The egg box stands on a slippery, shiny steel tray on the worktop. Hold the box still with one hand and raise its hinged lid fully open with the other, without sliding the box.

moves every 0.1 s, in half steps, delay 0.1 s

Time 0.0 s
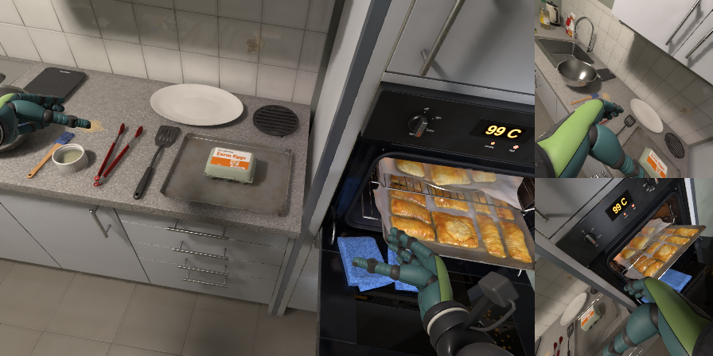C550 R556617313435536567576524560096t515488623i521606624m504606625r487607622l472604602e554660212 L417604369566549556571482432096t515512623i521394624m504394625r487393622l472396602e321571310

hold
Rm500498500
Ri498500500m500481499r500489501l500498501
Ri496500500m500456485r500458494l502476507
Ri495500500m502445462r502437467l506446496
Rm502460457r503450448l507440468
Ri498500500m502483470l505462455
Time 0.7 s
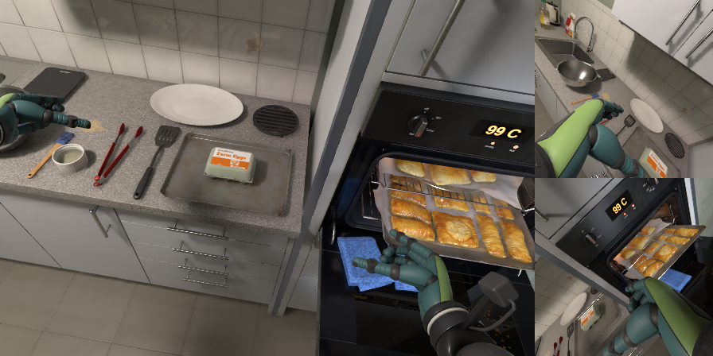C550 R556617313435536567576524560073t515488623i516604624m505547591r489543590l477549597e554660212 L417604369566549556571482432096t515512623i521394624m504394625r487393622l472396602e321571310

Rl501489465
Rm500499494l500500486
Rm500500495r500501495l500501494
Lt507496501i500497499m500499500
Lt537474501i501491496m500491499r500496499
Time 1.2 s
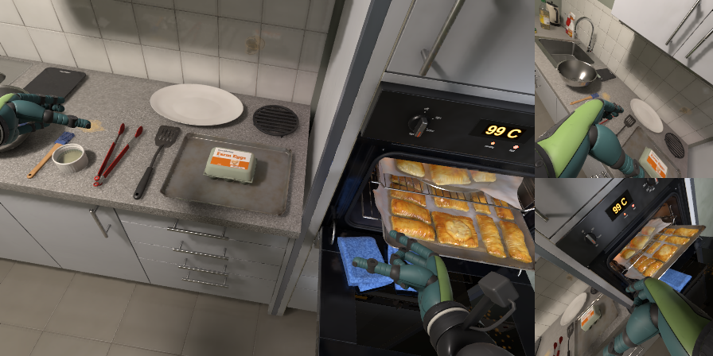C550 R557617313435536567576524560072t515488623i515605624m506543575r490540567l478538560e554660212 L417604369566549556571482432096t517511623i521394624m504394625r487393622l472396602e321571310

Lt557443487i503475486m500478495r499487495l497496497
Lt549419467i505470479m500461483r497472485l494491493
Lt509413453i504473478m500465479r496470480l490484486
Lt486440464l491484485
Lt480470482i501495495m501492492r498491492l495492492
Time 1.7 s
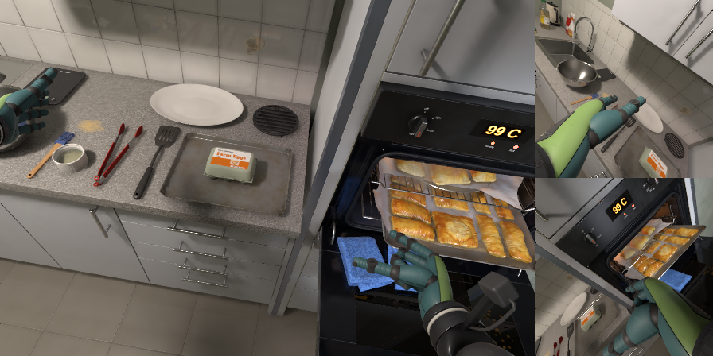C550 R557617313435536567576524560072t515488623i515606624m506543574r490540566l479539560e554660212 L417604369566549556571482432037t570408581i526362603m504350605r484360602l463383592e321571310

Li501498497m501499500l498498497
Lt494502506i502506505m500525518r500512510l499502501
Lt491510513i502516512m500583518r503561521l502526513
Lt484517516i503518513m501607477r506598492l511566504
Lt478518512i502519510m501577440r506585449l516576471
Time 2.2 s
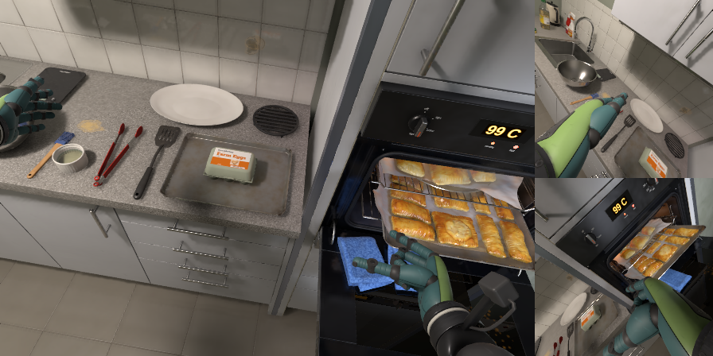C550 R557617313435536567576524560072t515488623i515606624m506543574r490540566l479539560e554660212 L417604369566549556571482432000t550409589i528379617m504432619r487422619l467414606e321571310

Lt482510504i501511504r503541440l511548450
Lt491505502i500506501l507514464
Lt498502499i500503500m500500494l502499484
Lt500503501i500499499m500500498l501500497
Lt500503500l501500498
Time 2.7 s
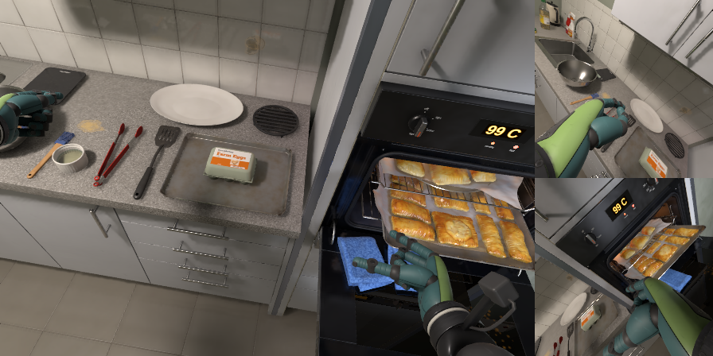C550 R557617313435536567576524560072t515488623i515606624m506543574r490540566l478539560e554660212 L417604369566549556571482432000t533420594i529392622m505460564r490463559l478463556e321571310

L499502503501502502500l500500498
L497504508500506504500
L494508511500510506500
L491512516502514510500
L490516519501518514500
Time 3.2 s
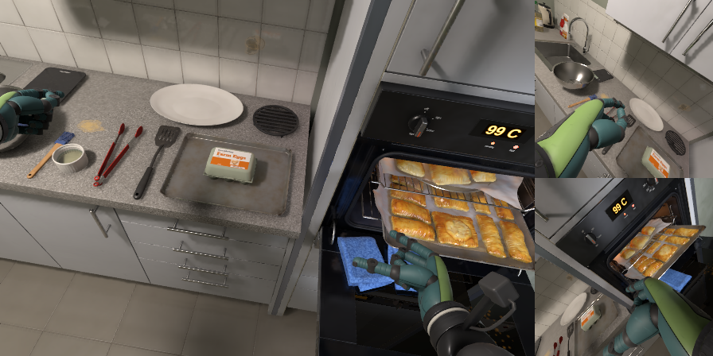C550 R557617313435536567576524560072t515488623i515606624m506543574r490540566l478539560e554660212 L416606371568553552567486427000t533422594i529390621m505460564r490463559l478463554e318575310

L490518523502520516500
L489524526505524517500
L489532528506528521500
L491538527509532522500
L495542526511534523500e477582513
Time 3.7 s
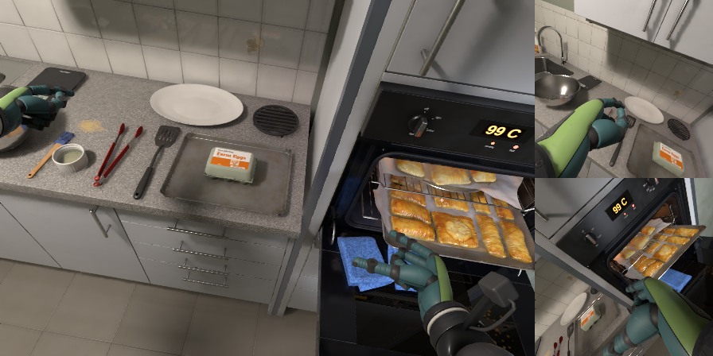C550 R557617313435536567576524560072t515488623i515606624m506543574r490540566l478539560e554660212 L413613378568563537548500412000t533422594i529390621m505460564r490463559l478463554e311590312

L498548527515536526500e481590516
L501552525517538528500e487588516
L508556520520540529500e493588516
L514560518522540528500e500590517
L522562517526540528500e507592517
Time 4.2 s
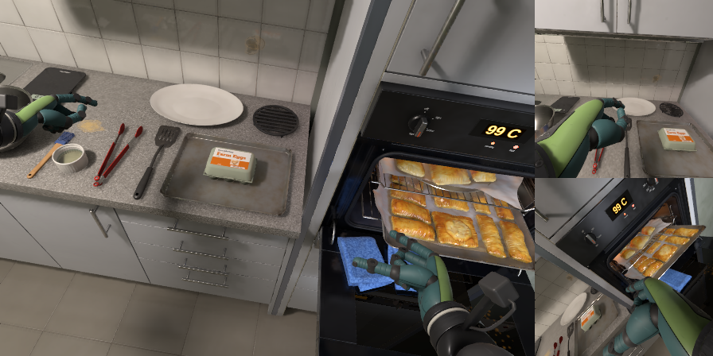C550 R556617313435536567576524560072t515488623i515606624m506543574r490540566l479539560e554660212 L414628384562575525510524403000t533422594i529390621m505460564r490463559l478463554e308614317

L528560513528540528500e513588516
L535562508530538527500e519586516
L541556506533536524500e524580517
L544552502533536524500e527574515
L547546499532532522500e529566514
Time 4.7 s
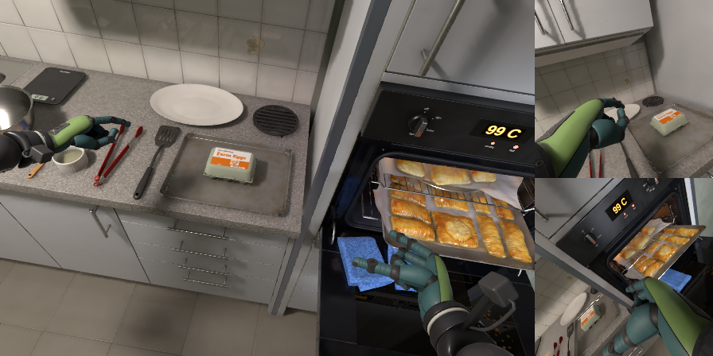C550 R556617313435536567576524560072t515488623i515606624m506543574r490540566l479539560e554660212 L424644386552581527468548418000t533422594i529390621m505460564r490463559l478463554e314637321

L548540496531528518500e530558512
L545534493527526515500e528550511
L540528493527524513500e527544509
L536522494523518510500e524536506
L530518495518514508500e519526505
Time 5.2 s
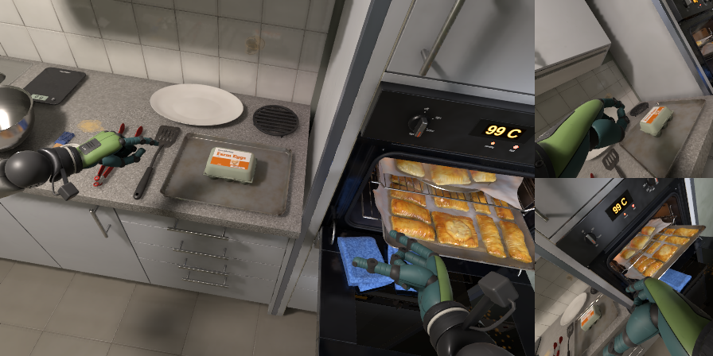C550 R557617313435536567576524560072t515488623i515606624m506543574r490540566l478539560e554660212 L437653385547580538443560444000t533422594i529390621m505460564r490463559l478463554e322650324

L519510495513510506500e512518504
L511506496
L504502499503502501500
hold
L500500500
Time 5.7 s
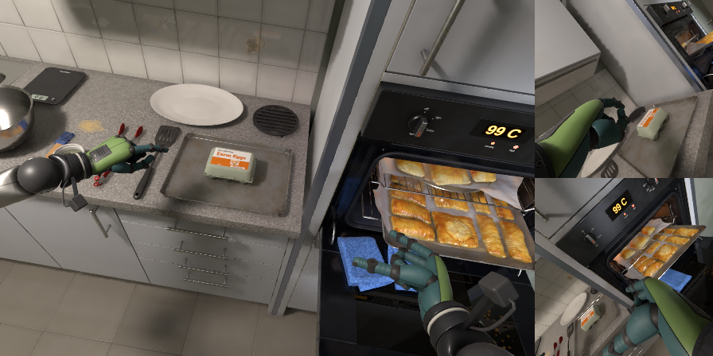C550 R557617313435536567576524560072t515488623i515606624m506543574r490540566l479539560e554660212 L439654384547579540439562450000t533422594i529390621m505460564r490463559l478463554e323653324

hold
R498498501t500502501i500498501
R489490511t500507502i500493502 L504502500
R475478523499500498500t500512501i500488501 L513506501498500501500
R456470541t500513501i500489501 L522512502497500503500
R442466555499498496500t500508502i500495501m500500499r500500499l500501499 L527514502497498503500
R433474565500498494500t500494499i499503500m501500500 L527516504497498503500
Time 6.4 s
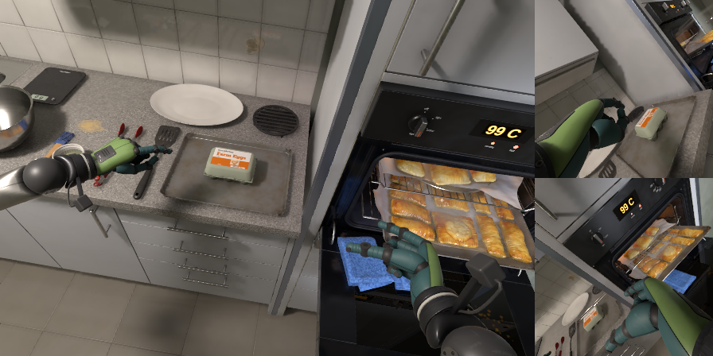C550 R549612320435537567576524560051t515501626i515592626m506543574r490540566l478539560e556656222 L442656384546580539439560449000t533422594i529390621m505460564r490463559l478463554e328657327

R432484567500498494500t500496498i500500499m500500501 L527516504
R433500569498498494500t500502498i500501498m500500501l501500501 L529518504497500503500
R435514570498498494500t500506499i500499499r500500501 L529520504497498503500
R437526570500498494500t500502500i500498500 L527520502497498503500
R441534568500498494500t500509501i500488501m500500499r500500499l500500499 L525522503497498503500
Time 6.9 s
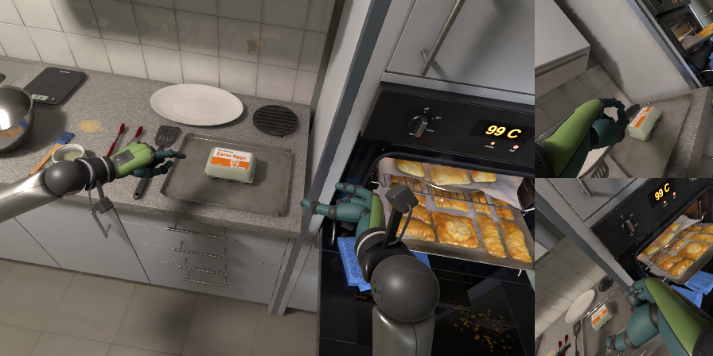C550 R531611338436542565576520562051t515502624i515593625m506543575r490540566l479539560e551654240 L450661385543582537438557446000t533422594i529390621m505460564r490463559l478463554e337663330

R447544568498500494500t501523499i501474499m500500497r500500497l500500497 L525522503497498503500
R451552568498500494500t500499500i500499500m500500499r499500500l500499500 L525522503495500504500
R456556564499498492500t500492499i500511499m500500501r500500501l500500501 L523524504495500504500
R458560564499498492500 L521524505497498503500
R462564562497498493500 L520524503497498503500
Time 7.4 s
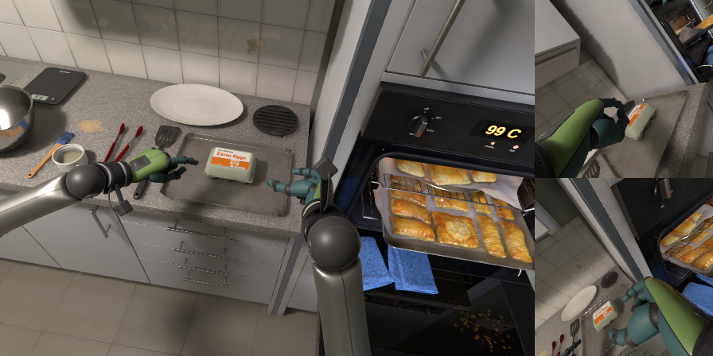C550 R518625357438547563576516563045t515505625i515587626m506543574r490540566l479539559e543659251 L456668386540585534436552444000t533422594i529390621m505460564r490463559l478463554e345667332

R466566561497498493500 L519526504497498503500
R472570560499498492500 L519528504497500503500
R476572561498498490500 L519528505497500503500
R478574560498498490500 L517528506497498503500
R480570559498498490500 L517528504497498503500
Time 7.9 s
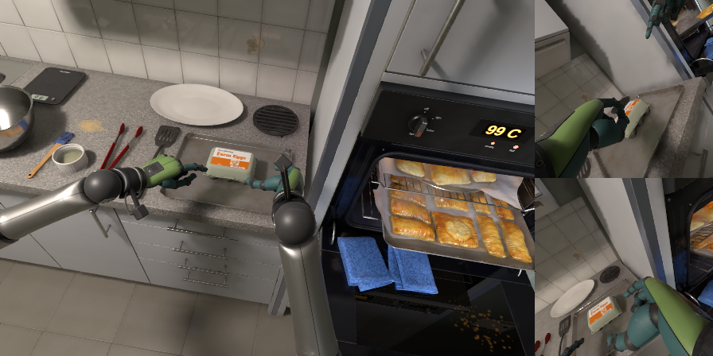C550 R509644374440553560576511564049t515503624i515591625m506544574r490540566l479539560e534664259 L461675387536587532435549441000t533422594i529390621m505460564r490463559l478463554e351670332

R485574560496498491500e473504525 L514528503497500503500
R490574557496498491500 L513528506499500503500
R497574557498498488500 L512530504499498503500
R498576556498498488500 L510532505497498503500
R504578554498498488500 L510532505
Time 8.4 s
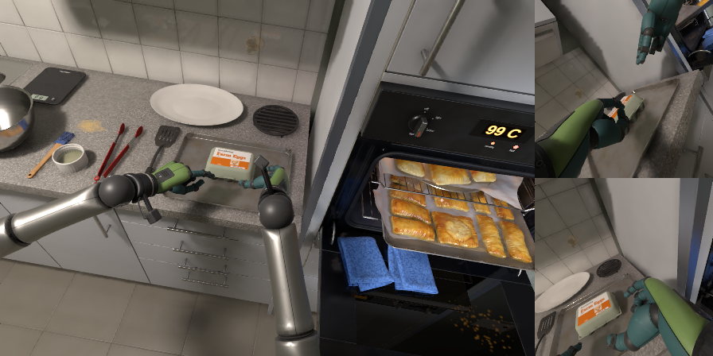C550 R506664390444560557575506566049t515503624i515591625m506544574r490540566l479539560e526665266 L465683388533589531435545439000t533422594i529390621m505460564r490463559l478463554e355673332

R508578553498498488500 L510530505e514516492
R511570545498498490500 L508528503499500503500e512514491
R514560535499498492500 L504524505
R516548524 L503518503
R512534515499500496500 L503512503
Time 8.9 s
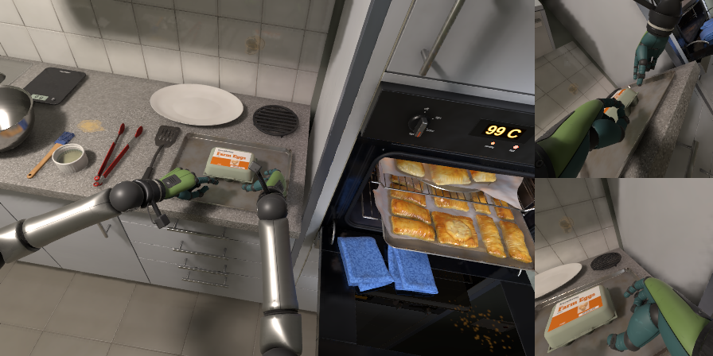C550 R509684402449566555573500568049t515503624i515591625m506544574r490540566l479539560e518662274 L467691390532590530434544439000t533422594i529390621m505460564r490463559l478463554e358676330

R507518506 L503508501
hold
hold
hold
R491508510t500503500i500496500 L501502502
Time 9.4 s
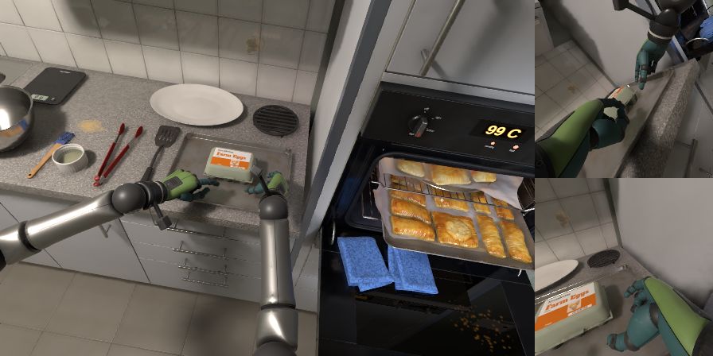C550 R510687404449567554573500568049t515503624i515591625m506544574r490540566l479539560e517662275 L468692390532590530434544439000t533422594i529390621m505460564r490463559l478463554e358676330

R482518520t500506500i500493500 L501504502
R476524527i500493500 L502508506
R476526527t500505500i500494500e472478528 L505512507
R479526523500502500500t500505500i500494500e478474526 L507514508
R484522519i500494500e481476522 L507516508
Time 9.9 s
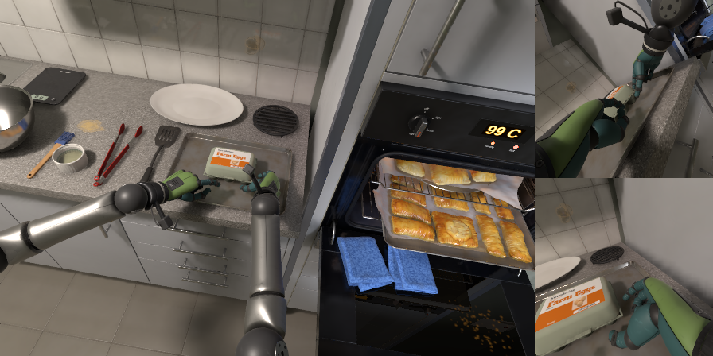C550 R504693410449567554573500568037t515510624i515581625m506544574r490540566l479539560e510657281 L469695391532590530434544439000t533422594i529390621m505460564r490463559l478463554e359677330

R488516513t500504500i500495500e483482517 L508516510
R491510510t500503500i500496500e487488511 L507514512
Rt500504500i500496500 L508512514
Rt500504500i500496500 L510512513
Rt500504500i500496500 L510510513
